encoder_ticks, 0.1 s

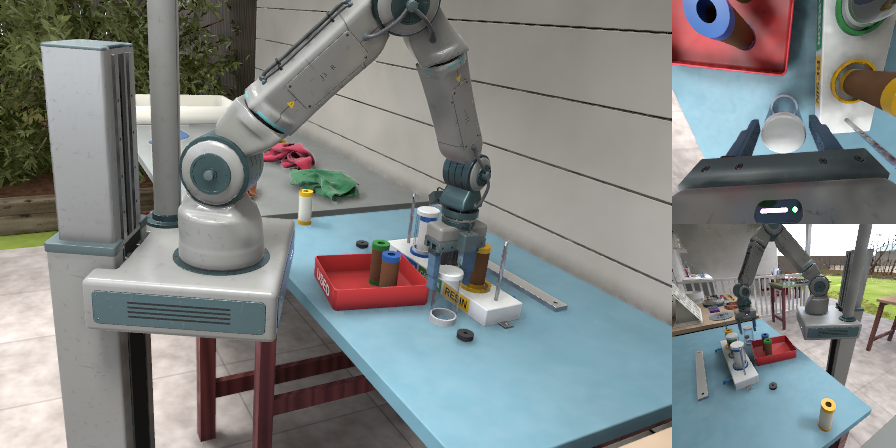R joints 8 38 27 118 -32 31 -74, 484 110 88, -1 0 -100, 89 46 -1, 70. Torso joints 545. Base. Camera 240 -913 557, 1 94 -34, 100 1 7
2134,2478,2356,3395,1681,2406,1202,70,545,0,0,2048

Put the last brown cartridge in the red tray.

2138,2471,2361,3396,1686,2412,1198,70,545,0,0,2048
